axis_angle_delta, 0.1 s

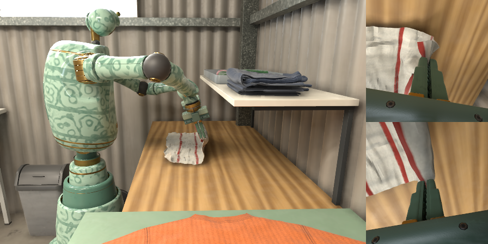R 531 -233 890, 30 -7 -95, 93 -22 31, 2. L 617 204 877, 39 -10 -92, 89 -21 40, 2. Base. Camera 225 -1365 1229, 18 96 -23, 98 -19 0

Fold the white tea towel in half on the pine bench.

right position: -2.4 0.6 0.3; rotation: 0.28 0.95 -0.10 5.1; gripper: 0.5
left position: -2.2 0.5 0.3; rotation: 0.19 0.97 -0.16 6.1; gripper: 0.0
base: 0.0 0.0 0.0
